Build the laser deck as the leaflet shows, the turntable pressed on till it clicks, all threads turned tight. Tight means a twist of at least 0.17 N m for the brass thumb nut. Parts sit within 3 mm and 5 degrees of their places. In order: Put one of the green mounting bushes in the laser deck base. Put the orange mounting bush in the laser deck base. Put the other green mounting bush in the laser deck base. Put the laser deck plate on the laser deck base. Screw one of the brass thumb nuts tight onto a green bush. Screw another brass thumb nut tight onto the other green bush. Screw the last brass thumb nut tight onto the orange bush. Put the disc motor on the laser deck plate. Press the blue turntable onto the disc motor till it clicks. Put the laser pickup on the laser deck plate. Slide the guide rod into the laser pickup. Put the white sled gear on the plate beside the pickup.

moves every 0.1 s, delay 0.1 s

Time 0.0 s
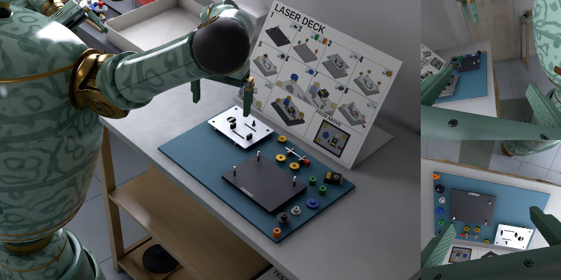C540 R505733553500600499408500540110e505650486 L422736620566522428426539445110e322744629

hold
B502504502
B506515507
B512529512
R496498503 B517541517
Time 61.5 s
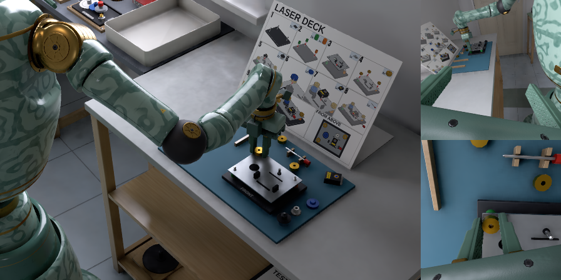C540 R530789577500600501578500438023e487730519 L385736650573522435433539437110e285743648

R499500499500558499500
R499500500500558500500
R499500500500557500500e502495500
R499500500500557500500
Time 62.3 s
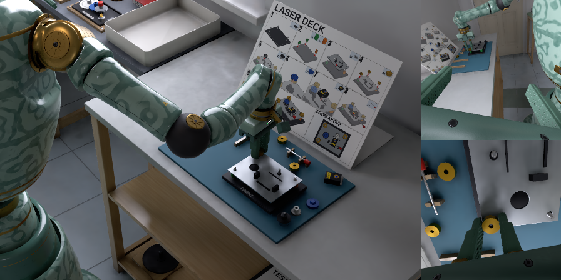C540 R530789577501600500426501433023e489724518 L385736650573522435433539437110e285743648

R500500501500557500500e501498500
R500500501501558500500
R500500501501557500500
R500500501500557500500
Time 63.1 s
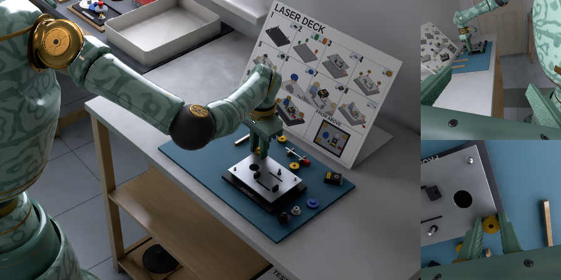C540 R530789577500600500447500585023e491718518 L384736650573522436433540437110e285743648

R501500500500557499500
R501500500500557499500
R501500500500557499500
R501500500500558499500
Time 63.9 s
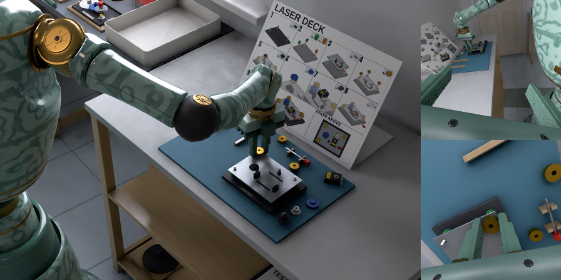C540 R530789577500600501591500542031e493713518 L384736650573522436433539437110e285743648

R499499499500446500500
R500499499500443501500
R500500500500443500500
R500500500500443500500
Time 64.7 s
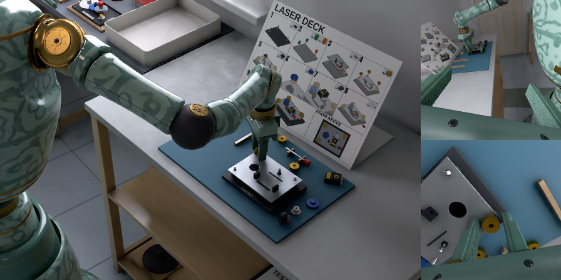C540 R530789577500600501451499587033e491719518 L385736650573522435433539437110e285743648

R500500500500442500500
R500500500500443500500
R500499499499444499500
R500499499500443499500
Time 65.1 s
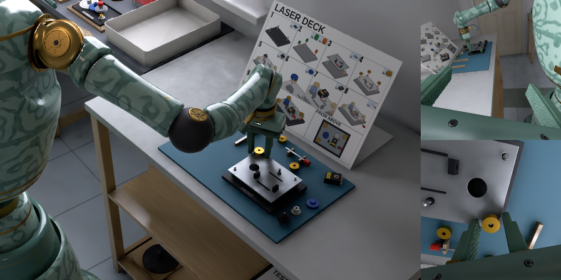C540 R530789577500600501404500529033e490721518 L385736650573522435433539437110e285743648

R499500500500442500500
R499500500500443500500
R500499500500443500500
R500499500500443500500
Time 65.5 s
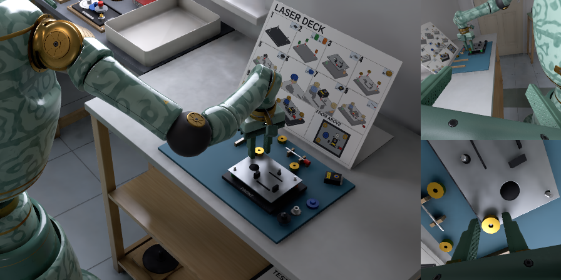C540 R530789577500600501416501445033e489723518 L385736650573522435433539437110e285743648

R500500500500443500500
R500500499500443500500
R500499500500443500500e496509501
R500499500500443499500
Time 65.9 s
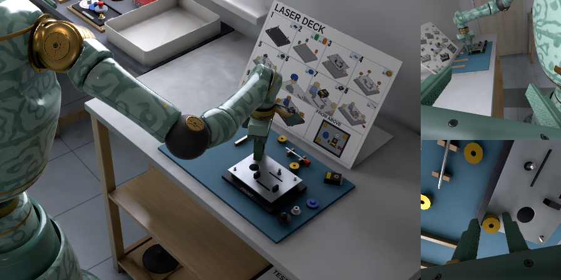C540 R530789577500600501488501401033e488726518 L385736650573522435433539437110e285743648

R500500500500442500500
R500500500500442500500
R499500500500443500500
R499500499500447500500
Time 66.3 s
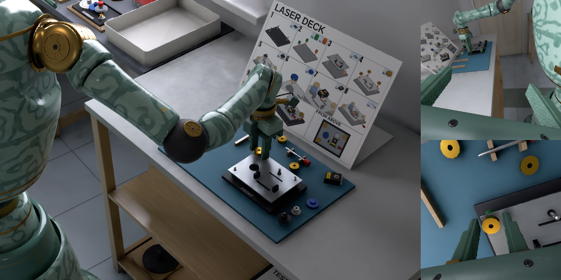C540 R530789577500600501569500427033e487729519 L385736650573522435433539437110e285743648

R500499500500467500500
hold
hold
R500500499500500500500
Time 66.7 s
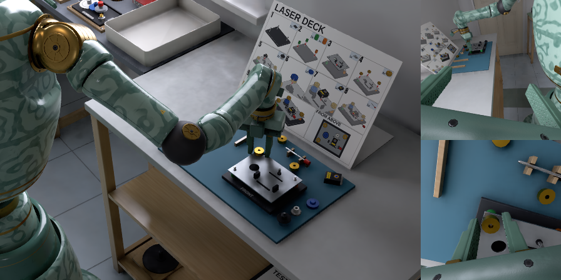C540 R530789577501600500595500470033e486730519 L385736650573522435433539437110e285743648

hold
hold
R500499500500524500467e499501500
R499499500500549500500
R499500500500557500500
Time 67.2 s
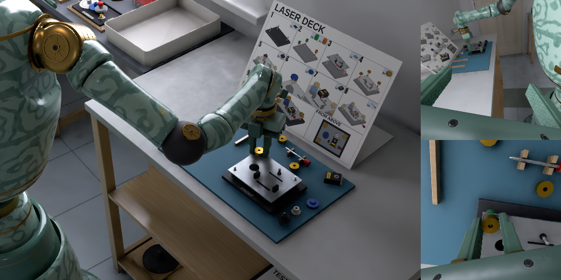C540 R530789577500600500585500447023e486730519 L385736650573522436433539437110e285743648

R500500500500557500500
R500500500500557500500
R500500500500558500500
R500500500500558500500e501497499
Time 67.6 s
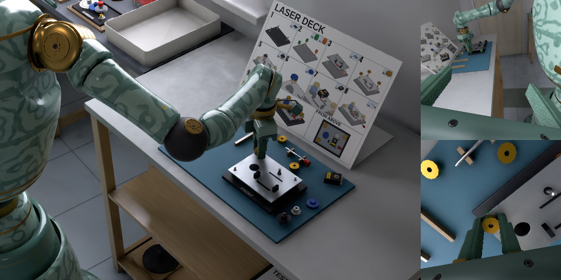C540 R530789577500600501514501401022e488727519 L385736650573522435433539437110e285743648

R500500500500557500500
R500500500500557499500
R500500500500557499500
R500500500500557500500
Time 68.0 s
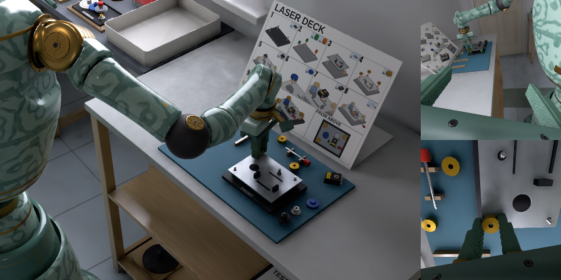C540 R530789577501600501433501425022e488725518 L385736650573522435433539437110e285743648

R500500500500557500500
R500500500500557500500
R500500500500558500500
R500500500500558500500
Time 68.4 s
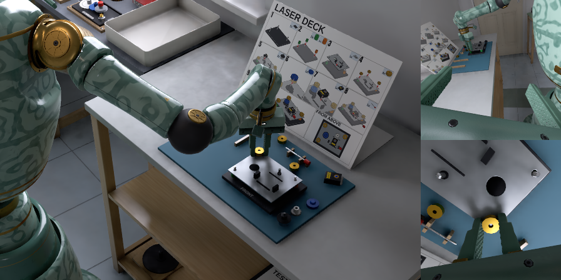C540 R530789577500600500400500503022e490721518 L385736650573522435433539437110e285743648

R500500500500557500500e501497500
R500500500500557500500
R500500500500558500500
R500500500500558499500
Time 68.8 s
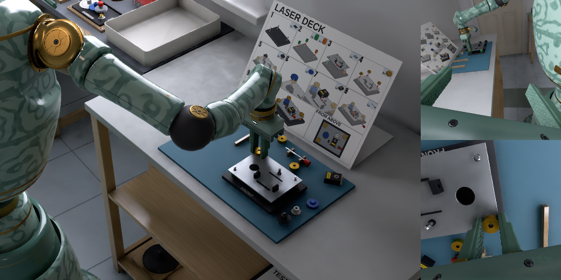C540 R530789577500600500447500585022e491718518 L384736650573522436433539437110e285743648

R500500500500557499500
R500500500500557500500
R500500500500557500500
R500500500500557499500
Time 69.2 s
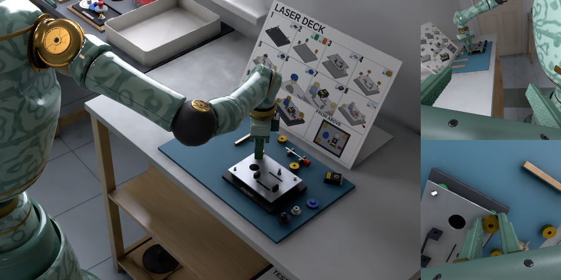C540 R530789577500600500520500598022e492716518 L384736650573522436433539437110e285743648

R500500500500558499500
R500500500500557500500
R500500500500550500511
R500500500500509500500
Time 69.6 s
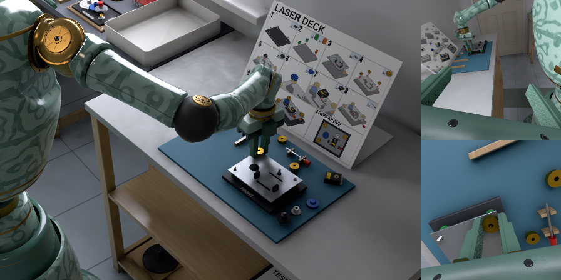C540 R530789577500600500587500549025e493713518 L385736650573522435433539437110e285743648

R500500500500465500500
R500499499500446500500
R500499499500443500500
R500500500500442500500
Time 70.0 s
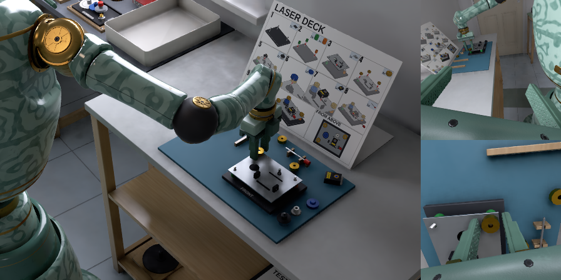C540 R530789577501600500555499584033e492714518 L385736650573522435433539437110e285743648

R500500500500442500500
R500499500500442500500
R499500499500443500500
R499500500500443500500
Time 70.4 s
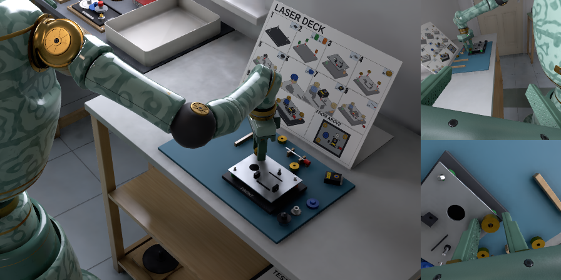C540 R530789577501600501470499596033e491717518 L385736650573522435433539437110e285743648

R500500500500443500500
R500499500500443500500
R500499499499442500500
R500499500499443500500
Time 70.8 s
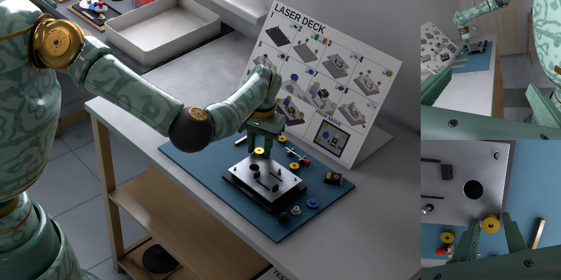C540 R530789577501600501404500529033e490720518 L385736650573522435433539437110e285743648

R500500500500442500500
R500500500500443500500
R500500499500443500500
R500500499500443500500
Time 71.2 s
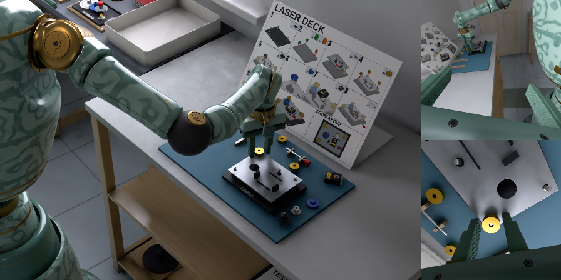C540 R530789577500600501417501445033e489723518 L385736650573522435433539437110e285743648

R500499500500443500500e496509500
R499499500500443500500
R500500500500443500500
R500500500500442500500
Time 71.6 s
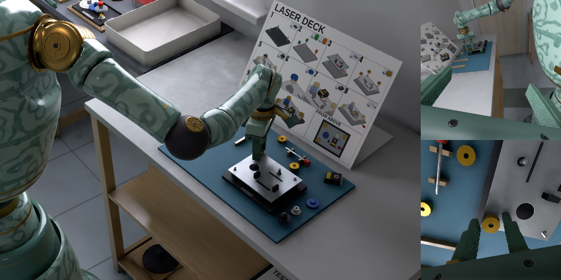C540 R530789577500600501477501403033e488726518 L385736650573522435433539437110e285743648

R500500499500442500500
R500499499500443500500
R500499500500447500500
R499500501501467500500
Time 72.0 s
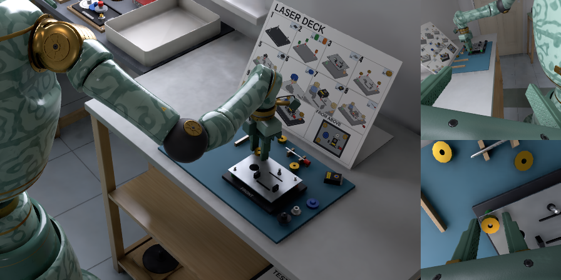C540 R530789577500600500567500426033e487728519 L385736650573522436433539437110e285743648

R499500500500488500500
hold
hold
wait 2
R500500499500525500467e499501500
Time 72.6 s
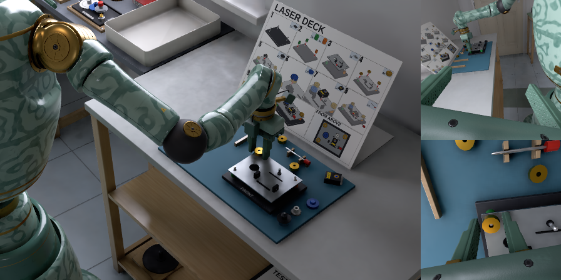C540 R530789577500600500575500433033e487729519 L385736650573522435433539437110e285743648

R500500499500549500500
R500500500500556500500
R500499500500557500500
R500499500500557499500
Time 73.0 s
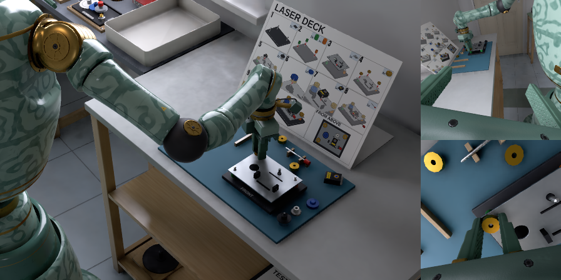C540 R530789577500600500526500403023e488727519 L384736650573522435433539437110e285743648

R500500500500557499500
R500500500500557500500e502495499
R500500500500556500500
R500499500500548500500
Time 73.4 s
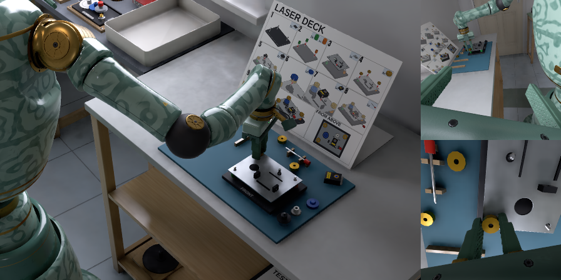C540 R530789577501600500443501418023e489724518 L385736650573522435433539437110e285743648

R500499500500539500500
R500499500500536500500
R500500500500535500500
R500499500500535500500
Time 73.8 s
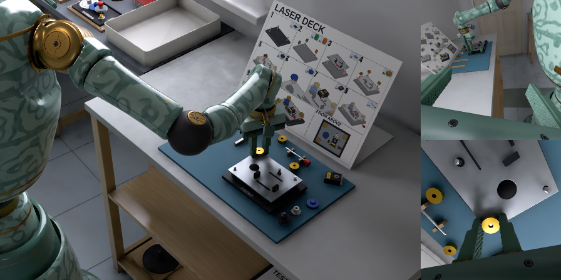C540 R530789577500600500403500476023e490721518 L385736650573522435433539437110e285743648

R500499500500535500500e500500500
R500499500500535500500
R500499500500535500500
R500499500500535500500
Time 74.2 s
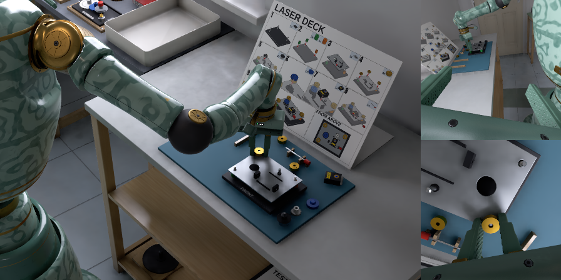C540 R530789577500600500403500522023e490721518 L385736650573522435433539437110e285743648

R500499500500534499500
R500499500500534499500
R500499500500535500500
R500499500500535500500
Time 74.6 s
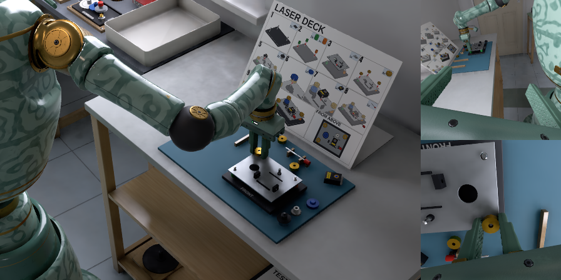C540 R530789577500600500427500569023e491719518 L385736650573522435433539437110e285743648

R500500500500535500500
R500500500500535499500
R499500500500534500500
R499500500500526500500
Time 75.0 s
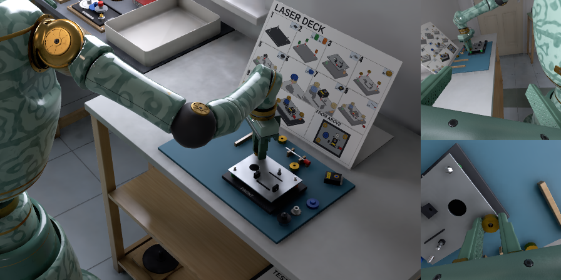C540 R530789577501600500478500598022e492717518 L385736650573522435433539437110e285743648

R500500500500500500500
hold
hold
hold
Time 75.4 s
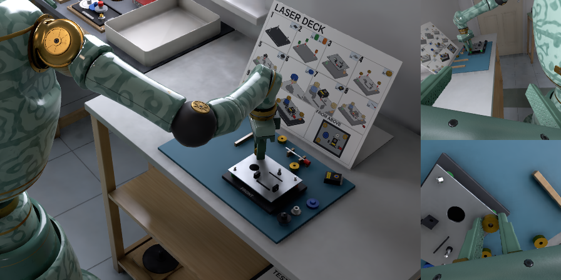C540 R530789577500600500485500599022e492717518 L385736650573522435433539437110e285743648

hold
R500500500500500500500
R500500500500505500500
R500500500500510500500
R500500500500508500500
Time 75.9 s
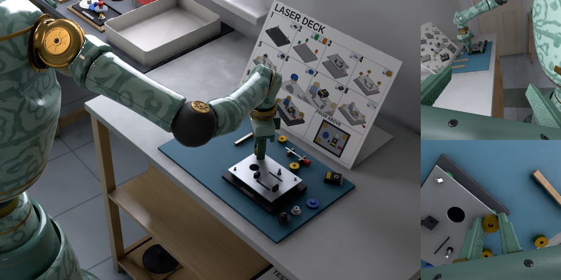C540 R530789577500600500491500600022e492716518 L385736650573522436433539437110e285743648

R500500500500504500500
hold
hold
R500500500500501500511
hold
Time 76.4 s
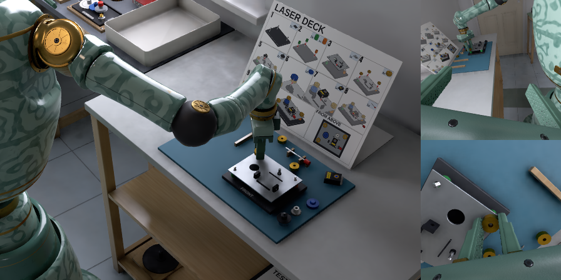C540 R530789577500600500494500600022e492716518 L385736650573522435433539437110e285743648

hold
hold
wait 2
R500497500
R500488501500498500500
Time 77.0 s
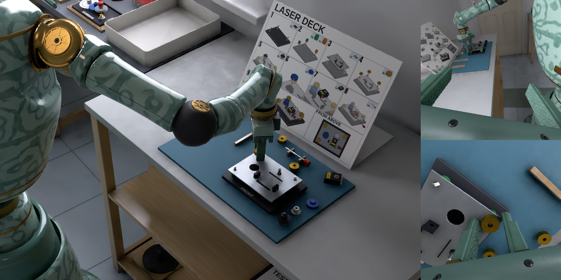C540 R530790577500600500495500600033e492716518 L385736650573522436433539437110e285743648

R502480504500494500500
R511482513500480500500
R519489524500465500500
R523495529500458500500
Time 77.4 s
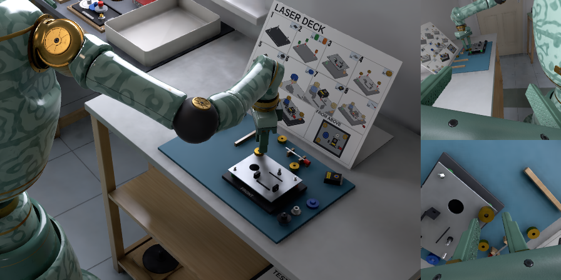C540 R532783580500600500480500598033e494714520 L384736650573522436433540437110e285743648

R524497530501456500500
R525497527501459500500e519438557
R525497525501462499500
R517505521501471499500
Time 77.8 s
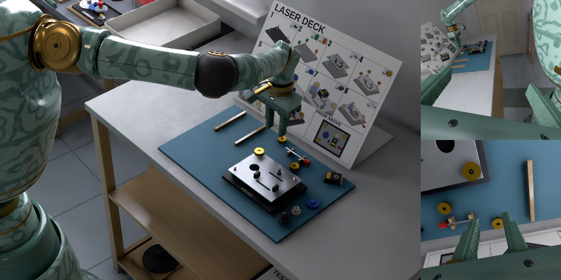C540 R544782594500600500421500562033e503691547 L385736650573522436433539437110e285744648

R507513513501484500500
R503510504501494499500
R501504501500498499500
hold
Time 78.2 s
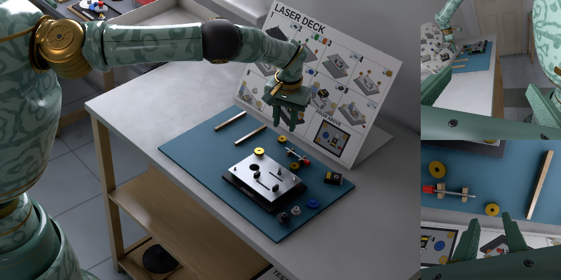C540 R547786598500600501410500543033e504691555 L385736650573522436433539437110e285744648

hold
hold
hold
R499499499
hold
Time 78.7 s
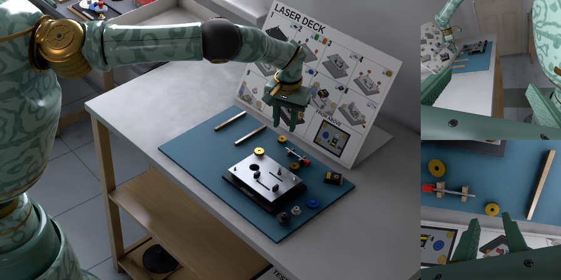C540 R547786599500600501410500543033e504691555 L385736650573522436433539437110e285744648

R500499499
hold
hold
R498505500
R496510500500499501500
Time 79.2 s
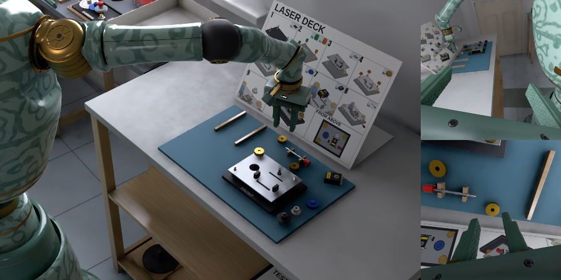C540 R547786598500600501410500543033e504691555 L385736650573522435433539437110e285744648

R497512500
R499514500
R500514500
R500513501
